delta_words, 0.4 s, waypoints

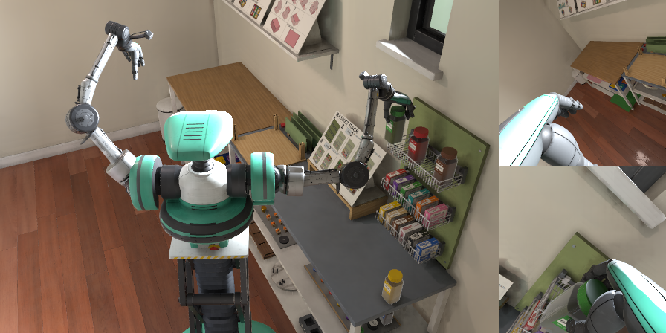R 517 918 1514, 12 99 5, 92 -13 38, 51, tips 15 13 124, 21 79 125, 4 79 125, -12 79 121, -28 88 110. L -460 750 1649, 0 100 0, -1 0 -100, 96, tips 15 12 123, 21 -106 124, 4 -106 125, -13 -107 122, -28 -104 102. Base. Camera 1543, -2 60 80, 100 4 0

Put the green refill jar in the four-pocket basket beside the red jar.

R right 44 down 2 away 18 cw 1 tipright 1 close 15t502528494i499485497m500490498r501496499l500501500 L near 1 tipaway 0 B500500500
